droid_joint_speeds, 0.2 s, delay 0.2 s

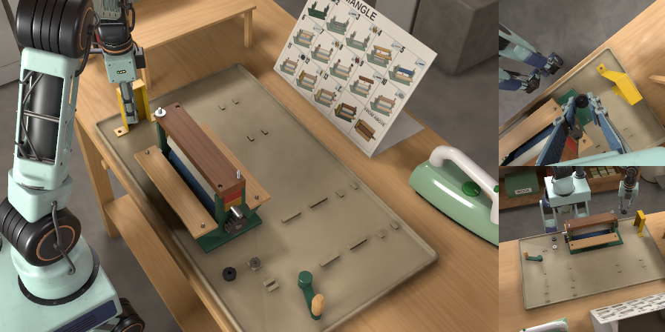R joints -11 19 39 112 -15 55 -99, 335 300 158, 0 -1 -100, 39 92 -1, 27. Torso joints 368. Base. Camera -9 -695 1112, 37 55 -75, 83 -56 0

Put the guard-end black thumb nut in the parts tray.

[-0.21, 0.40, -0.21, 0.12, -0.40, -0.45, 0.18, 0.88, 0.000, 0.000, 0.000, 0.00]
